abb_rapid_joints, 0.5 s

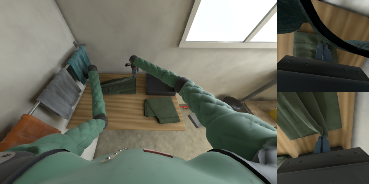R joints 60 10 -69 62 54 -85 -42, 930 43 891, 6 0 -100, 100 -1 6, 4. L joints 29 3 18 78 -18 -101 68, 846 476 847, 3 22 -98, 100 -1 3, 5. Torso joints 853. Base. Head 0 52. Camera 143 2 1605, 61 0 -79, 0 -100 0
T_ROB_R: MoveAbsJ [60.0,9.8,-69.2,61.7,54.3,-85.5,-42.3], vmax, fine, tool0;
T_ROB_R: g_MoveTo 3.9;
T_ROB_L: MoveAbsJ [29.2,2.6,17.5,78.5,-18.1,-100.6,68.5], vmax, fine, tool0;
T_ROB_L: g_MoveTo 5.2;
Set_torso [853.0];
Set_base [0.0,0.0,0.0];
Set_head [0.0,51.6];

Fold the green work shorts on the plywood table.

T_ROB_R: MoveAbsJ [58.8,16.5,-68.4,82.1,53.1,-92.7,-31.8], vmax, fine, tool0;
T_ROB_R: g_MoveTo 0.3;
T_ROB_L: MoveAbsJ [25.4,2.4,17.5,88.2,-17.1,-104.4,66.8], vmax, fine, tool0;
T_ROB_L: g_MoveTo 6.6;
Set_base [0.1,-0.2,0.0];
